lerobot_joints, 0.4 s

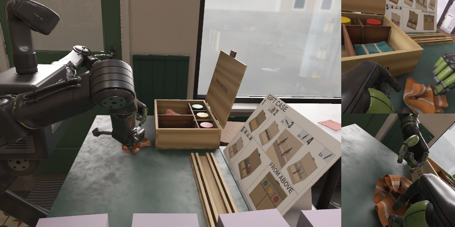R joints 116 14 -139 122 131 19 -29, 337 82 821, 5 35 -94, 14 93 35, 0, tips 15 36 125, 16 57 125, 6 44 75, -10 41 66, -21 39 60. L joints 8 98 -33 127 -30 21 164, 347 220 861, -17 -75 -64, -97 22 -1, 18, tips 15 -24 124, 15 -70 125, 7 -43 74, -10 -41 66, -22 -39 59. Torso joints 305. Base. Camera 405 -832 1347, 9 92 -38, 100 -8 4
{"right_j1.pos": 116.0, "right_j2.pos": 13.9, "right_j3.pos": -139.5, "right_j4.pos": 122.2, "right_j5.pos": 130.9, "right_j6.pos": 18.9, "right_j7.pos": -28.8, "right_grip.pos": 0, "right_thumb_x.pos": 15.2, "right_thumb_y.pos": 36.0, "right_thumb_z.pos": 124.9, "right_index_x.pos": 16.4, "right_index_y.pos": 57.5, "right_index_z.pos": 125.5, "right_middle_x.pos": 6.4, "right_middle_y.pos": 43.9, "right_middle_z.pos": 74.6, "right_ring_x.pos": -9.6, "right_ring_y.pos": 40.5, "right_ring_z.pos": 66.4, "right_little_x.pos": -21.2, "right_little_y.pos": 39.2, "right_little_z.pos": 59.8, "left_j1.pos": 8.1, "left_j2.pos": 98.1, "left_j3.pos": -32.6, "left_j4.pos": 126.5, "left_j5.pos": -30.2, "left_j6.pos": 21.2, "left_j7.pos": 164.3, "left_grip.pos": 18, "left_thumb_x.pos": 14.9, "left_thumb_y.pos": -24.1, "left_thumb_z.pos": 124.3, "left_index_x.pos": 15.2, "left_index_y.pos": -69.9, "left_index_z.pos": 125.4, "left_middle_x.pos": 6.6, "left_middle_y.pos": -43.4, "left_middle_z.pos": 74.5, "left_ring_x.pos": -10.2, "left_ring_y.pos": -40.5, "left_ring_z.pos": 65.8, "left_little_x.pos": -21.6, "left_little_y.pos": -39.4, "left_little_z.pos": 59.5, "t1.pos": 304.6, "forward.pos": 0.0, "left.pos": 0.0, "turn_left.pos": 0.0}

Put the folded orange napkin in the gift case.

{"right_j1.pos": 115.8, "right_j2.pos": 13.9, "right_j3.pos": -139.7, "right_j4.pos": 122.2, "right_j5.pos": 130.8, "right_j6.pos": 19.1, "right_j7.pos": -29.0, "right_grip.pos": 5, "right_thumb_x.pos": 14.2, "right_thumb_y.pos": 31.0, "right_thumb_z.pos": 124.9, "right_index_x.pos": 16.2, "right_index_y.pos": 57.1, "right_index_z.pos": 125.5, "right_middle_x.pos": 6.4, "right_middle_y.pos": 43.3, "right_middle_z.pos": 74.4, "right_ring_x.pos": -9.6, "right_ring_y.pos": 40.1, "right_ring_z.pos": 66.2, "right_little_x.pos": -20.9, "right_little_y.pos": 39.2, "right_little_z.pos": 59.1, "left_j1.pos": 6.4, "left_j2.pos": 105.1, "left_j3.pos": -28.2, "left_j4.pos": 129.1, "left_j5.pos": -27.5, "left_j6.pos": 19.1, "left_j7.pos": 166.1, "left_grip.pos": 18, "left_thumb_x.pos": 15.0, "left_thumb_y.pos": -23.9, "left_thumb_z.pos": 124.5, "left_index_x.pos": 15.0, "left_index_y.pos": -69.4, "left_index_z.pos": 125.3, "left_middle_x.pos": 6.5, "left_middle_y.pos": -43.5, "left_middle_z.pos": 74.7, "left_ring_x.pos": -10.3, "left_ring_y.pos": -40.7, "left_ring_z.pos": 65.1, "left_little_x.pos": -21.3, "left_little_y.pos": -39.4, "left_little_z.pos": 59.6, "t1.pos": 304.7, "forward.pos": 0.2, "left.pos": 0.0, "turn_left.pos": 0.0}
